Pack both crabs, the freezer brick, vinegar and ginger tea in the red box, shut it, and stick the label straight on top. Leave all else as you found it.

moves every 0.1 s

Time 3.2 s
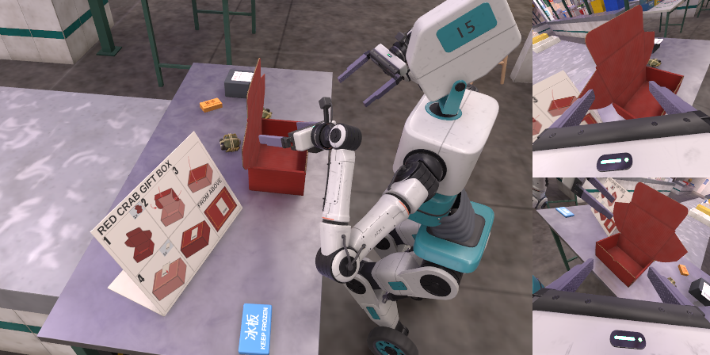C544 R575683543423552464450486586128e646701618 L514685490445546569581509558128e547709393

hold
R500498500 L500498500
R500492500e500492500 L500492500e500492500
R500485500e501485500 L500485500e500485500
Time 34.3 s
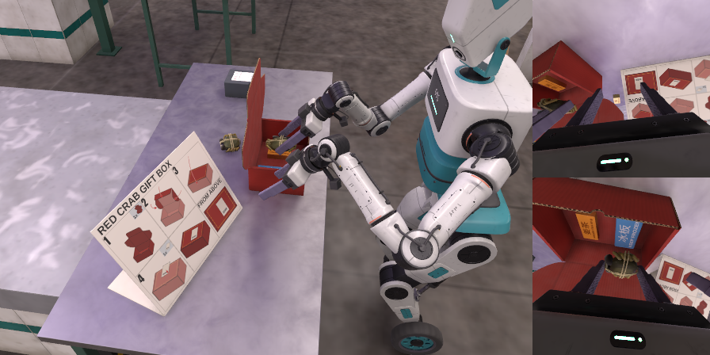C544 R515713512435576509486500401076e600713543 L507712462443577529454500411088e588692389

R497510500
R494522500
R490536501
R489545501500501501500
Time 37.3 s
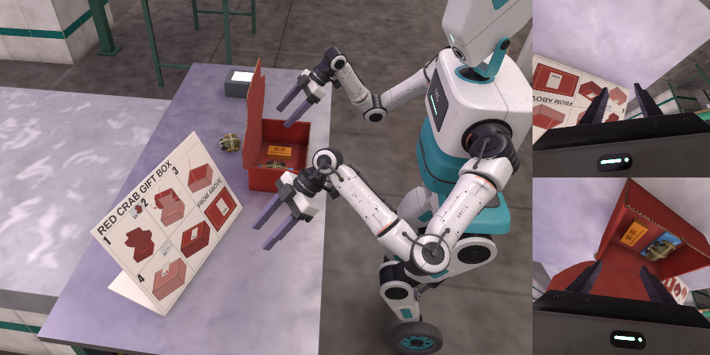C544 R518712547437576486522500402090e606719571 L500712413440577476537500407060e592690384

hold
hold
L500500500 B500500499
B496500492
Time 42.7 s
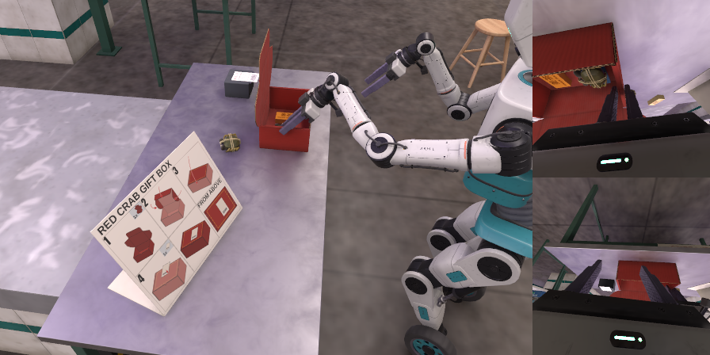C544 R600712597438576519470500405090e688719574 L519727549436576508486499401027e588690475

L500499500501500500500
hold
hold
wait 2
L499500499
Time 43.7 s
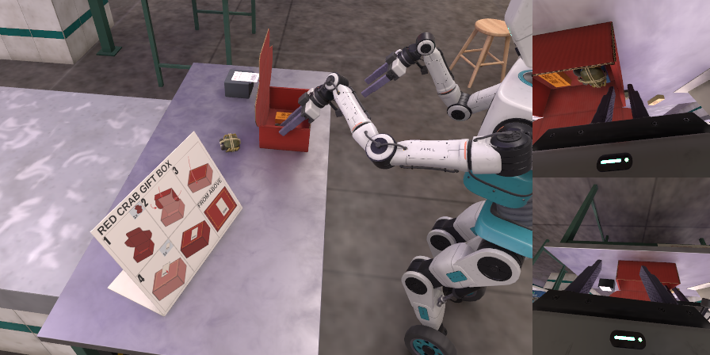C544 R600712597438576519470500405090e688719574 L518727549436576509486500401030e588690474

hold
R505500510500497500500 L504488500
R511500523500494500500 L510474498500501500500
R517500536500490500500 L519462493501507501500
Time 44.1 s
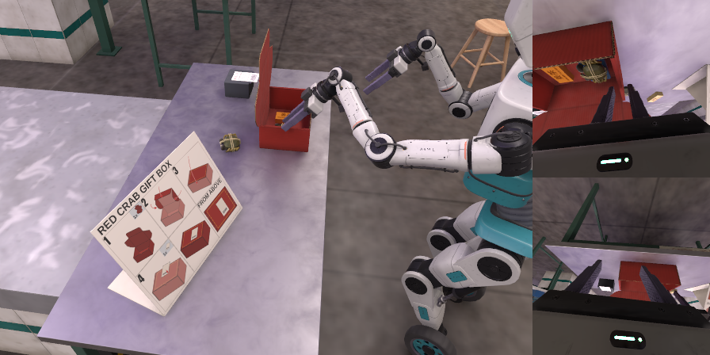C544 R603712604437577515476500403090e691718577 L522719548436576511484500401030e587689473

R521500544500488500500 L526459487502514501500e485500467
R523499548500487500500 L527465483502518502500
R524500549500487500500 L526472482502521502500
R524500549500487500500 L527476481501522501500
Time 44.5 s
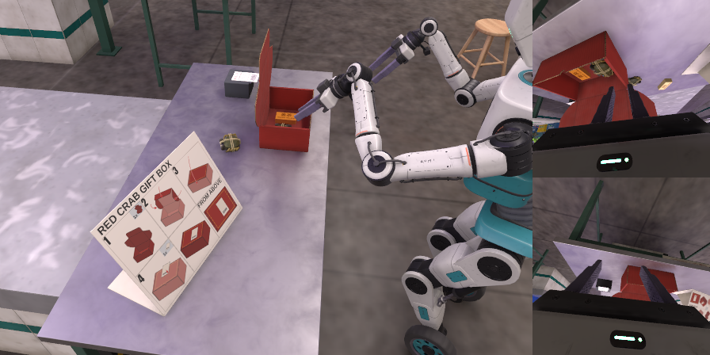C544 R613712625436577502497499400090e699712589 L533704541439573531457503410030e582690456

R524500548500487500500 L527475481502522502500
R524499549501487500500 L527475481502522502500
R524500547501488500500 L528476481502522502500
R520500539501490500500 L528476482502522501500
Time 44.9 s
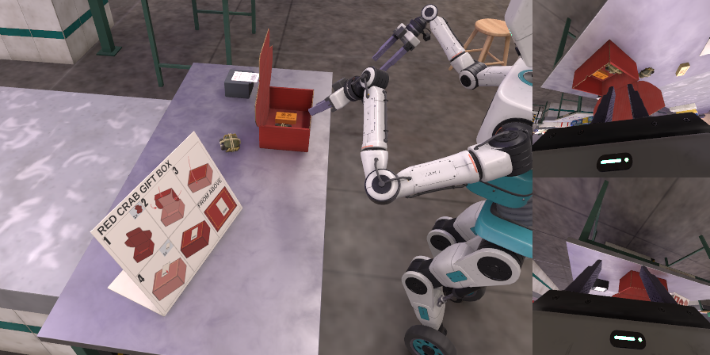C544 R623712646436576489517499401090e704700600 L546693533450569552430503429030e580691439

R515501529501493500500 L528476481502522501500
R508501516501497500500 L529475481502522502500
L529475481503522502500
R500500500501500499500 L529475480503522501500
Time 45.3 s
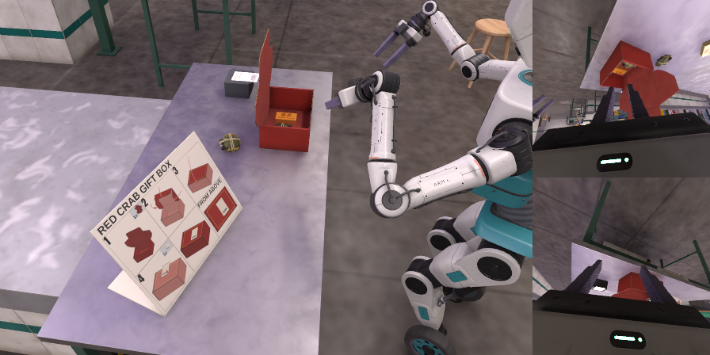C544 R626712652437576486522500402090e704693604 L559682524468566568410503456030e581688424

L529475480502522501500
L530475480502522502500
L529476480503522502500
L524479483503519501500
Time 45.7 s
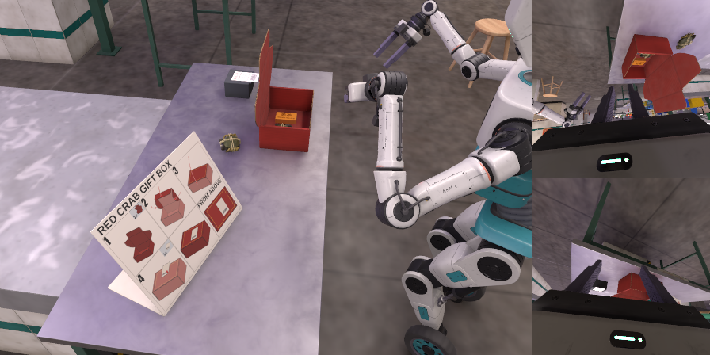C544 R626712652437577486522500402090e704693604 L571671516489562578401500486030e583685414

L518484487502514500500
L510492493501508500500
hold
L500500500
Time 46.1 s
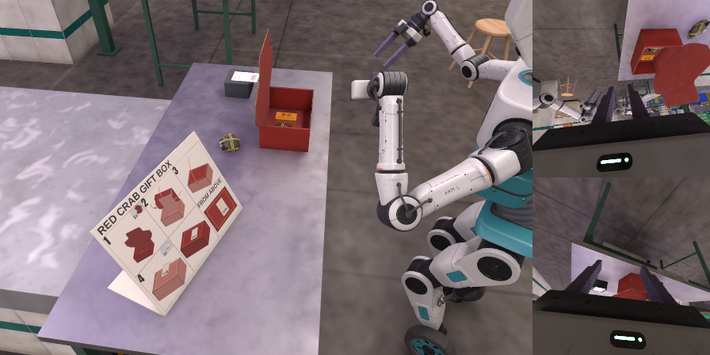C544 R626712652437577486522500402090e704693604 L575668513497561579400500496030e583685412

hold
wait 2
R499500501 L500500501
hold
hold
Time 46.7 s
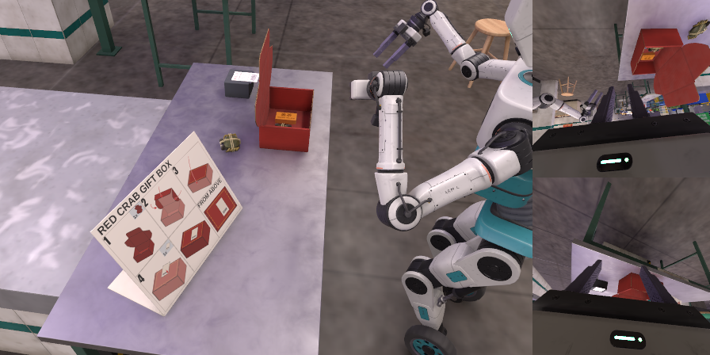C544 R626712652437577486522500402090e704692604 L575668513497561579400500496030e583685412

hold
B504500496
B514500483
B528499466
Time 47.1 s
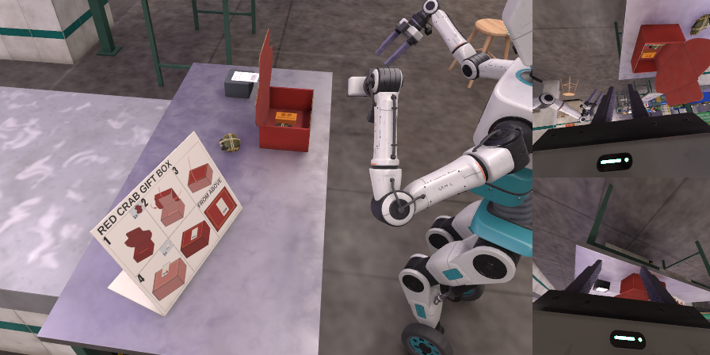C544 R629711656437577489518500402090e704692605 L573668519500561579400500500030e580685416

R500503502 L499501504499500500500 B541498451
R501503502 B549498441
B551497437
B549497439
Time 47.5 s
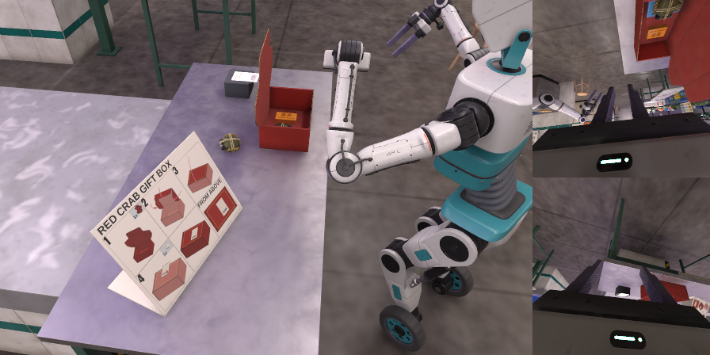C544 R646712681436577500500500400090e711693616 L567668557514562578402500518030e556684452

R501499500 B543498447
B532499461
R499498499 B517499478
R499498498 B506499495
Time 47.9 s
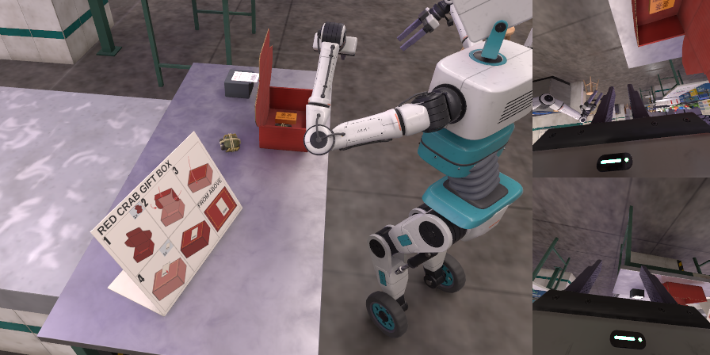C544 R658712694436577506490500400090e717692623 L566668579522562576404500528030e542684480

R499498498 L500499496 B504500509
L499500498 B510501521
B517501531
R498502501 L499501501 B524501540
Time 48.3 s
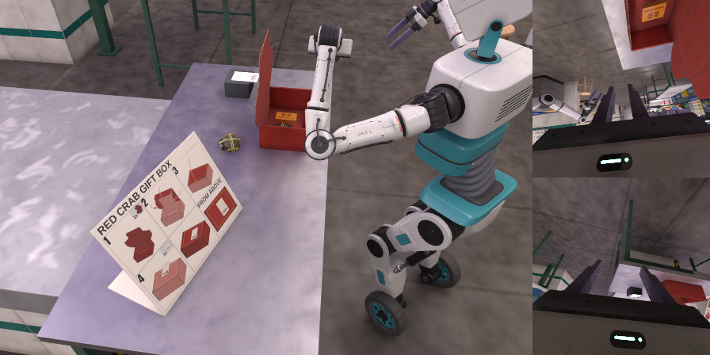C544 R641712696436577502498500400090e707692629 L558668574516561577402500520030e542684475

B530501549
R498500500 B535501558
L498501500 B538502565
B541503570
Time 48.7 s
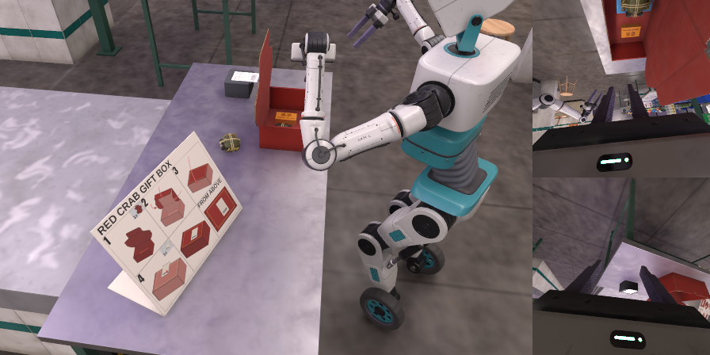C544 R596712699437577490516500401090e676692644 L538668563501561579400500502030e540685464

B543503574
R499500500 L500500499500499500500 B544503577
B545503578
L500500499 B545503577
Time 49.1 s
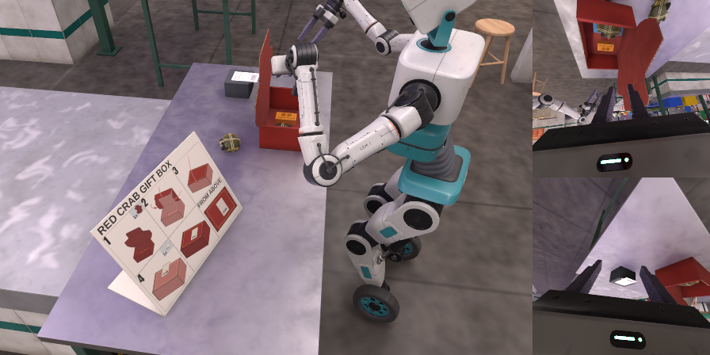C544 R540712690441577475539500408090e631692655 L515668544482561577403500477030e541684448

B544503575
B541503571
L500500500 B538503566
B535502560
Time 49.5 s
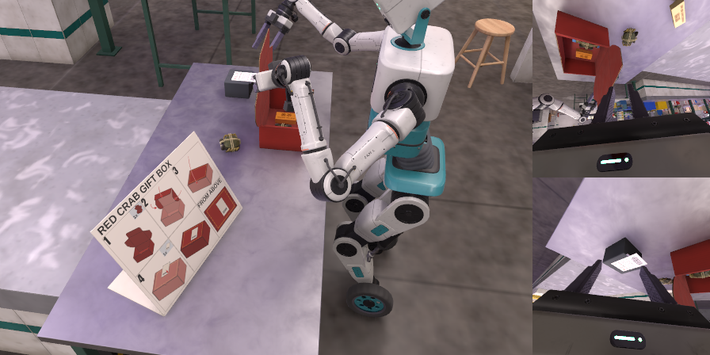C544 R492712670448577463558500418090e588692656 L499668523466561571410500457030e545684435

B531502553
B525501544
R502499500 B519501534
R502499501 L501499501 B514500524
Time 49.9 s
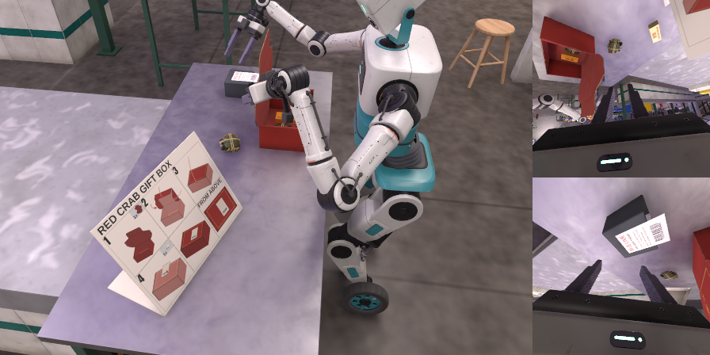C544 R467712655453577457567500426090e561692652 L492668509457561567416500446030e549684426

B508500513
R501500502 L500500502500501500500
hold
L501499500500500500500
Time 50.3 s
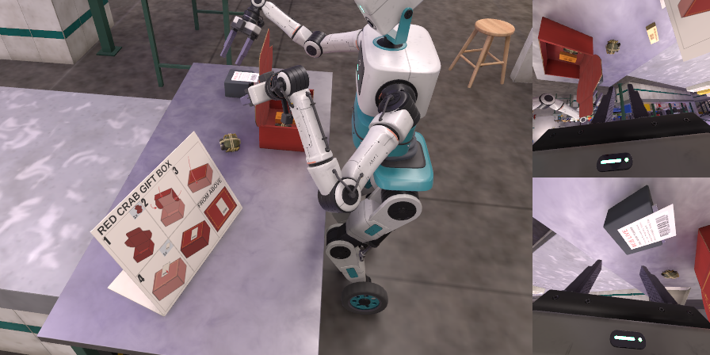C544 R465712653453577456568500427090e556692651 L491668508457561566416500446030e549685425

hold
hold
hold
L495512501499496499505
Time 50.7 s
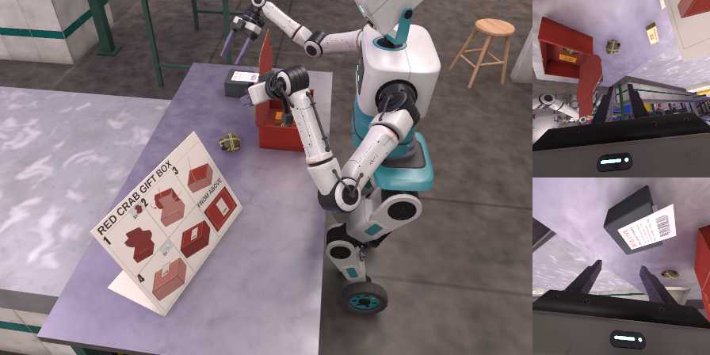C544 R465712653453577456568500427090e556692651 L491668508457562566416500445030e549684425

L489526501499492498516
L483541501498488497500
L479551502497485496528
L476555503497483496500
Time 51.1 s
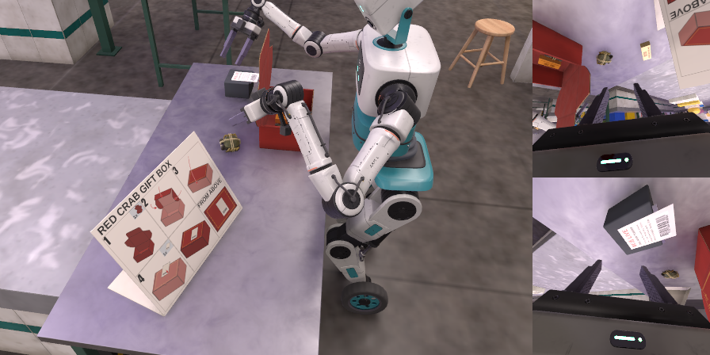C544 R465712653453577456568500427090e556692651 L483688509448566554429502430058e552690425

L474554503497482496512
L469551504497482496500
L464547505497481496511
L459542506497481495500
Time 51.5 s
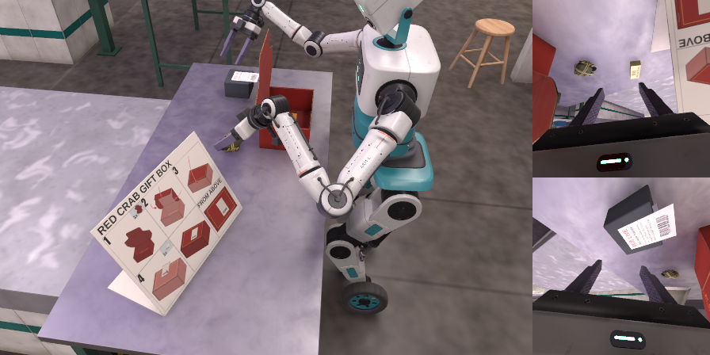C544 R465712653453577456568500427090e556692651 L469710511441572536451503413081e549698433

L454536507497482496511
L450531509497482496500
L450527509497483496506
L458520508497486497500
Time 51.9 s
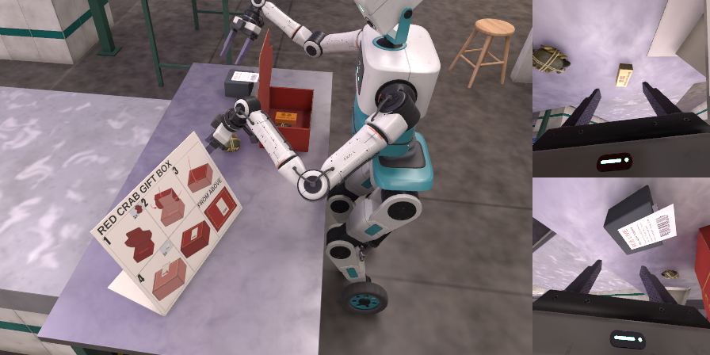C544 R465712653453577456568500427090e556692651 L447724514439578517475501403098e537702451

L468514506498489498500
L479509503499492499500
L488505502499496500500
L495501501
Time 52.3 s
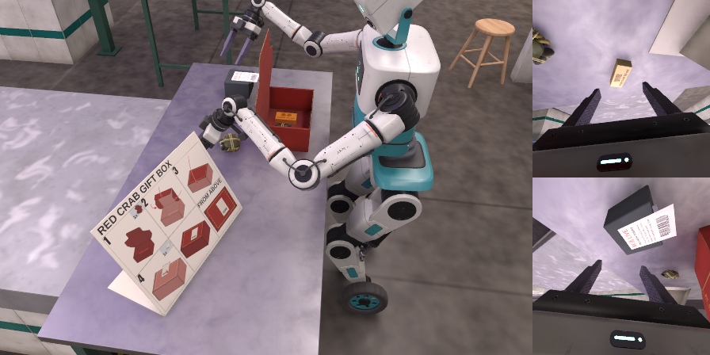C544 R465712653453577456568500427090e556692651 L439727515440579510484500401098e532701461

hold
hold
hold
L492512502500499500500
L485525504
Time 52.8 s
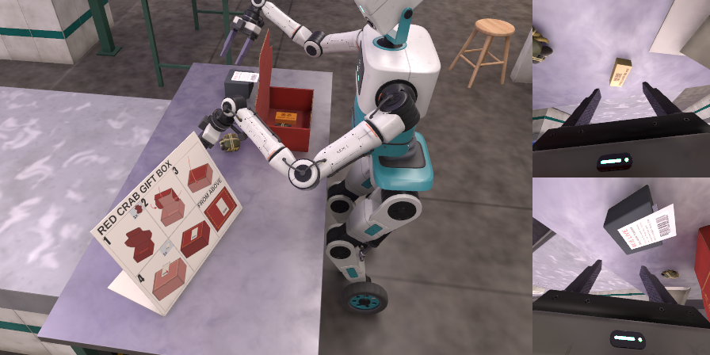C544 R465712653453577456568500427090e556692651 L438729515439579509485500401098e531701462

L481534505
L481536504500500500480
L485531503
L490521502
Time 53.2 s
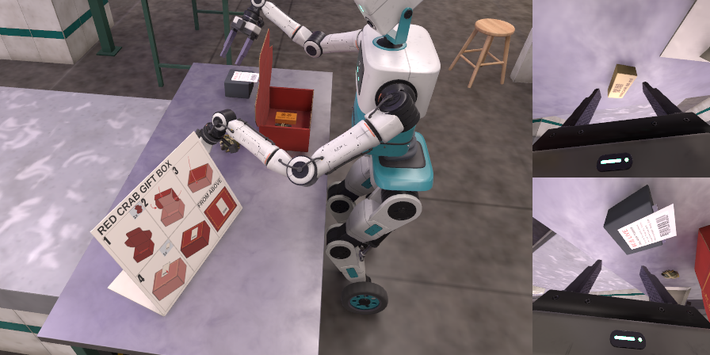C544 R465712653453577456568500427090e556692651 L430744517440579509485500401098e531703468

L495510501
hold
L500501500
L500501500500500500460
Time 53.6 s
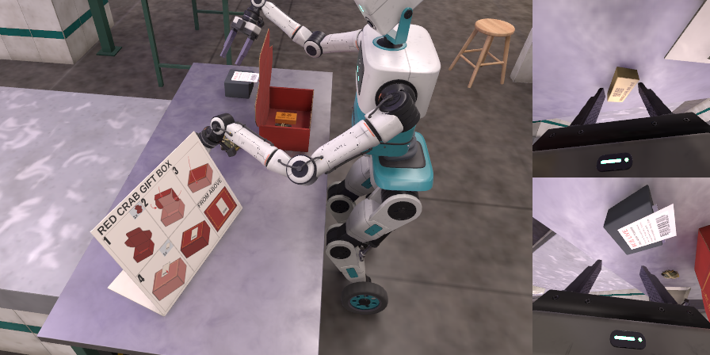C544 R465712653453577456568500427090e556692651 L429746517439579509485500401078e531704469

L500500500500500500460
L500500500500500500460
L500500500500500500460
L500500500500500500490
L500500500500500500490
L500500500501500500490
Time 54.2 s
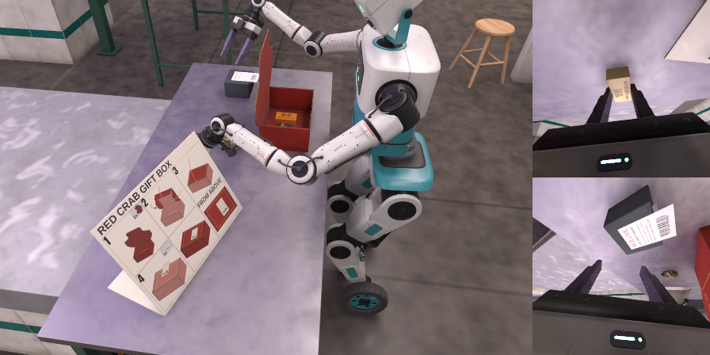C544 R465712653453577456568500427090e556692651 L429746517439579509485499401041e531704469

hold
hold
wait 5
L501500500
hold
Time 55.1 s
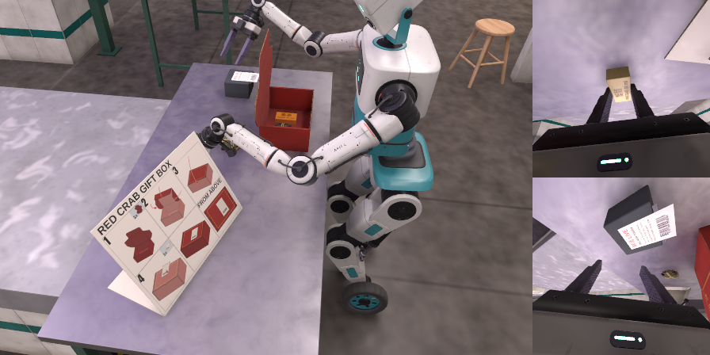C544 R465712653453577456568500427090e556692651 L429746517440579509485500401041e531704469

hold
hold
L500486500
L504474502500501501500
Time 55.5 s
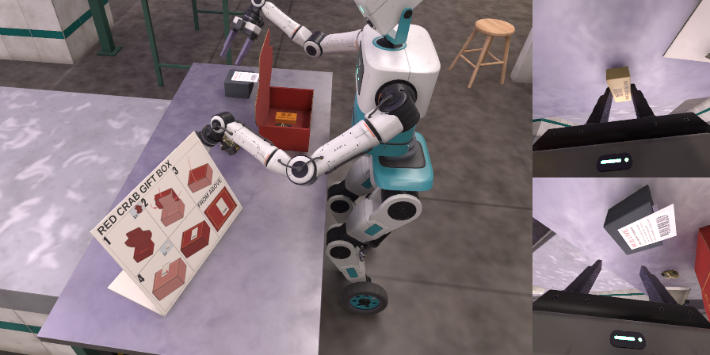C544 R465712653453577456568500427090e556692651 L429742517439579510485500401041e531703469

L520474512500507502500
L540483521500514502500
L552486516501519502500e518509464
L557484505501522501500
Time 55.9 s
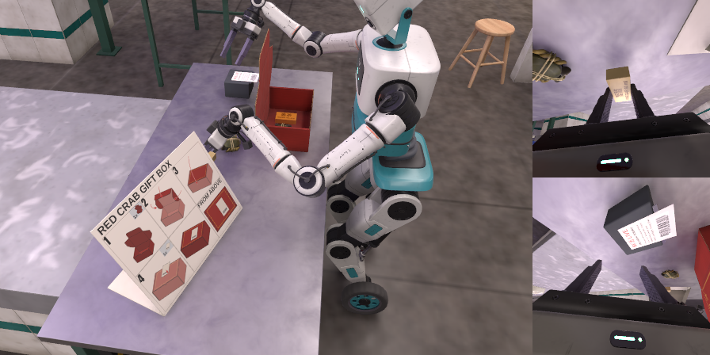C544 R465712653453577456568500427090e556692651 L447734524440576523463500407041e536706459

L559479493500523500500
L558473486500523499500
L556470483500522498500
L556469482499522498500
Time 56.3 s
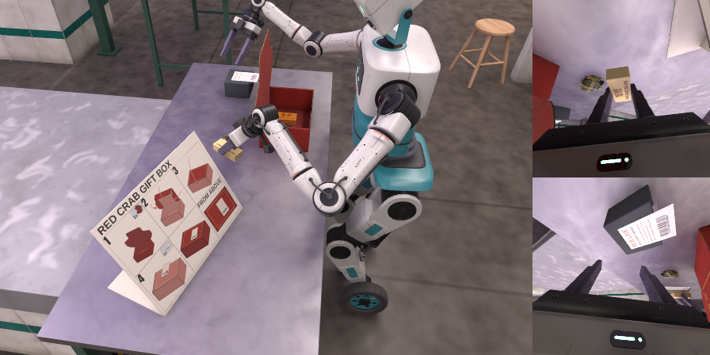C544 R465712653453577456568500427090e556692651 L473722518451577542435500424041e546702438

L556468482499522499500
L556468482500522499500
L556469484500523499500
L556471491499523499500
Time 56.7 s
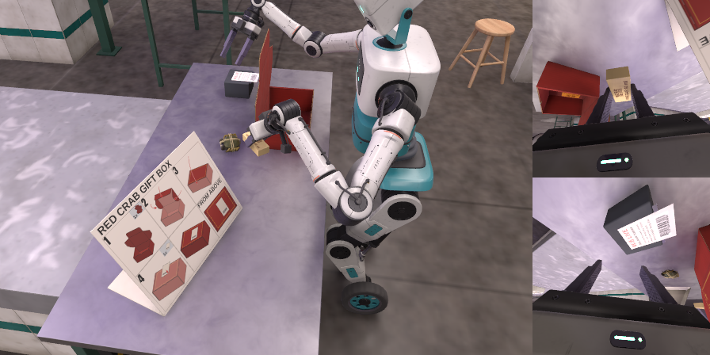C544 R465712653453577456568500427090e556692651 L497709511468577554414499450041e558691422

L553477510499522499500
L546485530500521499500
L533495548500517499500
L522503560500513499500
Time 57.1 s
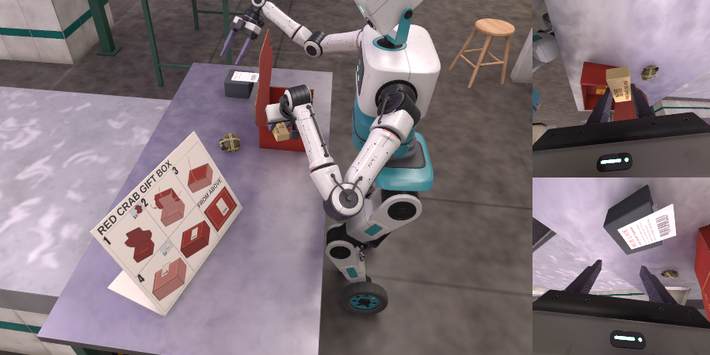C544 R465712653453577456568500427090e556692651 L515704527485579560403500475041e553691426

L516506564500511500500
L514507564501510500500
L514508564501510500500
L514508564501509500500
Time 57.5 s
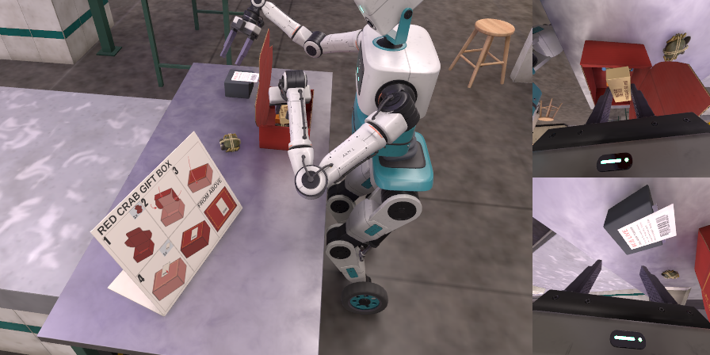C544 R465712653453577456568500427090e556692651 L521708555495579561400500491041e535697449

L513508564500509500500
L513508563500509500500
L513508563501509501500
L512508561501509501500
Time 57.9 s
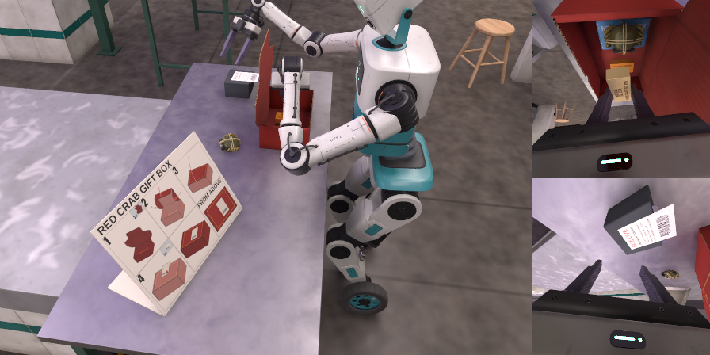C544 R465712653453577456568500427090e556692651 L527712583504579561400500506041e526697475

L510506551501507500500
L508504539501505500500
L504502525501503500500
L502502514501502500500
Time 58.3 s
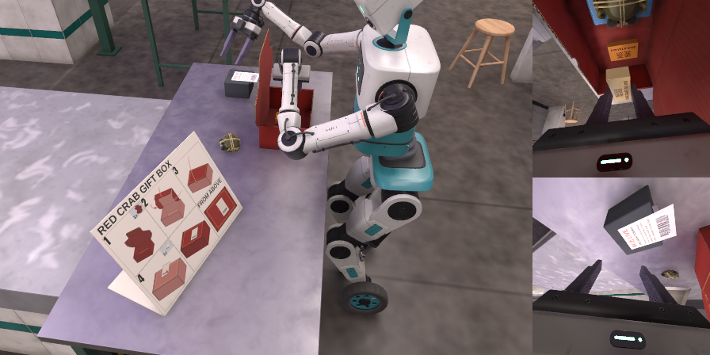C544 R465712653453577456568500427090e556692651 L530713598508579560401500514041e525696491

L500501506
hold
hold
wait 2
L496510501
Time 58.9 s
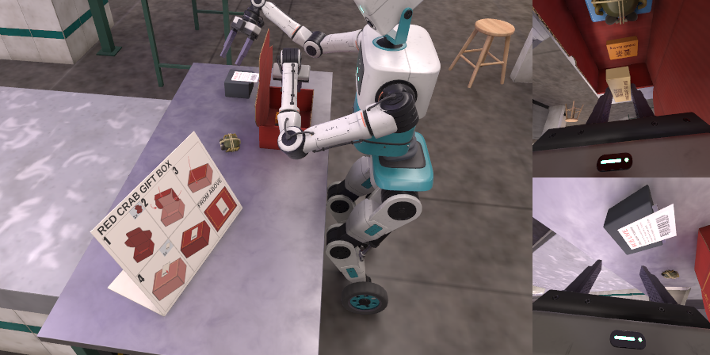C544 R465712653453577456568500427090e556692651 L530714599508579561401500514041e526696492

L492522502500499500500
L488535502
L487542502500499500500
L491541501
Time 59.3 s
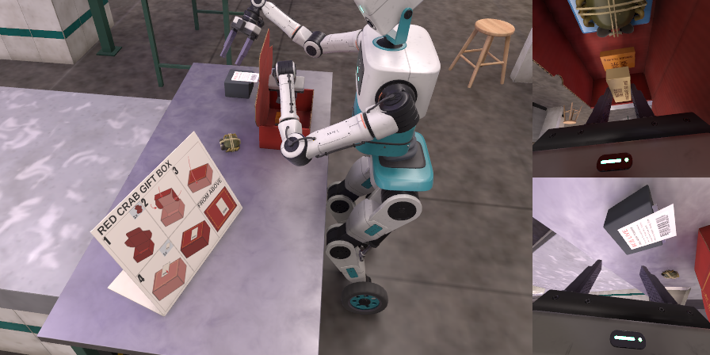C544 R465712653453577456568500427090e556692651 L525728600508579561401500513041e529702490

L497534500
L500524500
L500516500500499500514
L500508499
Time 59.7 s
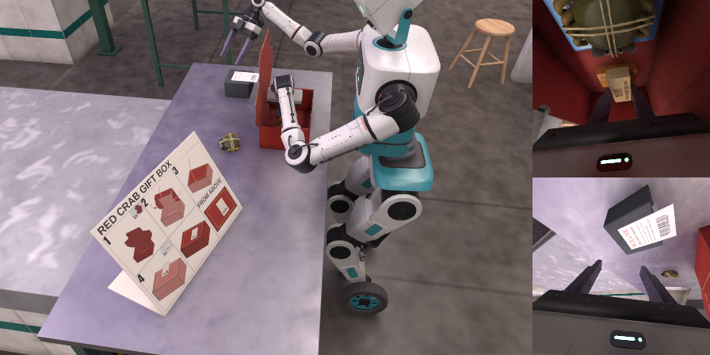C544 R465712653453577456568500427090e556692651 L524739600507579561401500512041e532707488

hold
hold
hold
hold
L502487500
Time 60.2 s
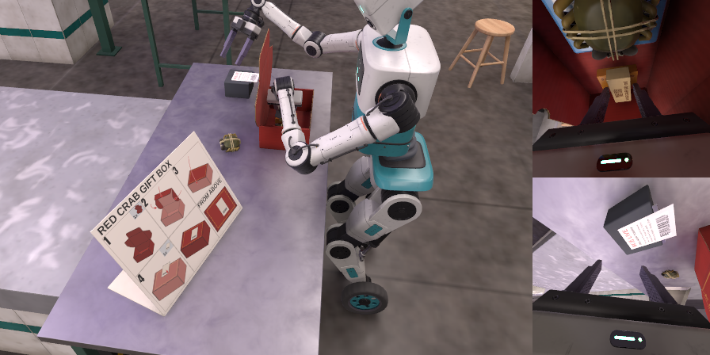C544 R465712653453577456568500427090e556692651 L524740600507579561401500512055e532708488

L505471500
L508455498
L508447493500500500509
L504457475500498500500
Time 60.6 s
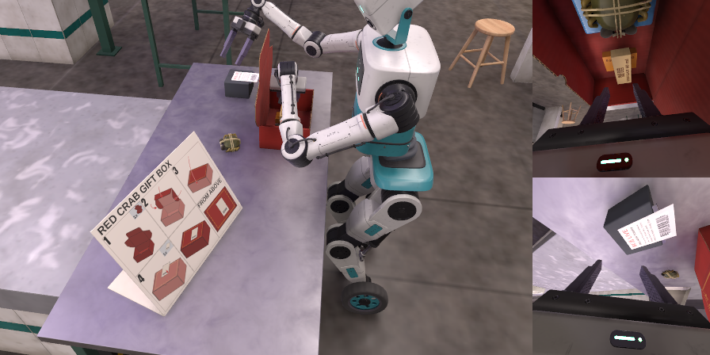C544 R465712653453577456568500427090e556692651 L527722598507579561401500512055e528701489

L498475455500495500519
L492490443501494500500
L490499439501494499528
L490503438500494499500
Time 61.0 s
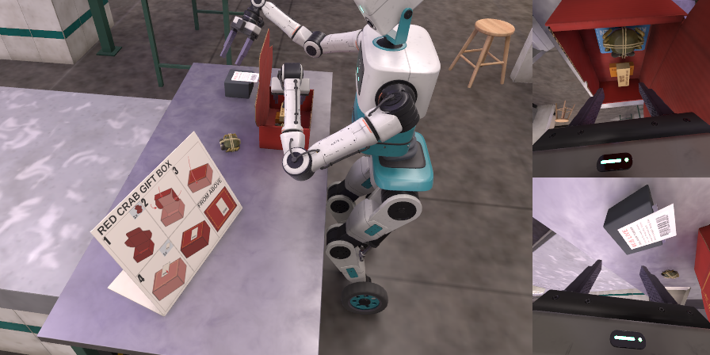C544 R465712653453577456568500427090e556692651 L525715576501578563400499503083e529701469

L490504437499494499510
L490504437500493499500
L489503438500493499511
L486503438500494500500
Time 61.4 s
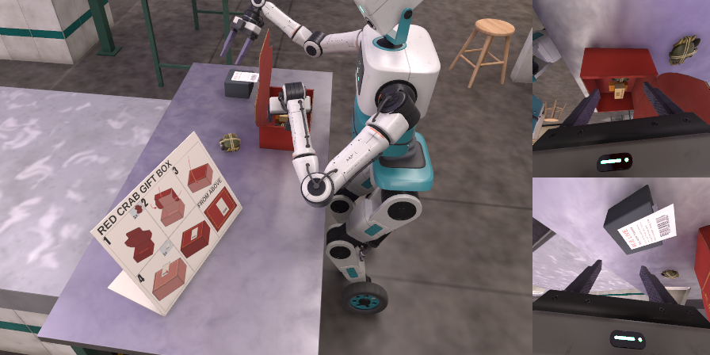C544 R465712653453577456568500427090e556692651 L521716548495578563400500492104e541700443

L482502440500493500505
L471501446500493499500
L459498455500493500500
L447496468500492500500
